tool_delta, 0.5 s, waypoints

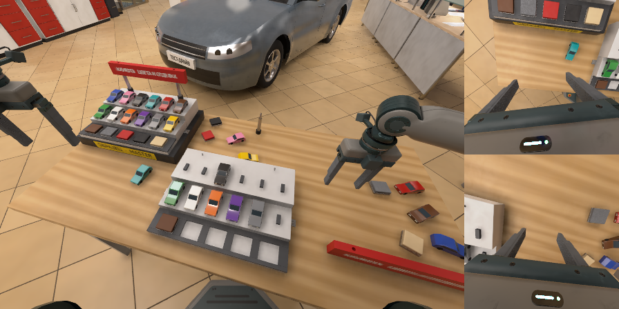R 358 496 324, -1 100 -1, 99 1 -16, 84. L -519 357 372, 0 100 0, 100 0 0, 128. Base. Head 0 48. Camera 596, 0 74 67, 100 0 0

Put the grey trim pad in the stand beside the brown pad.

R566688541499501496500 L500501500 B500500500 E499500
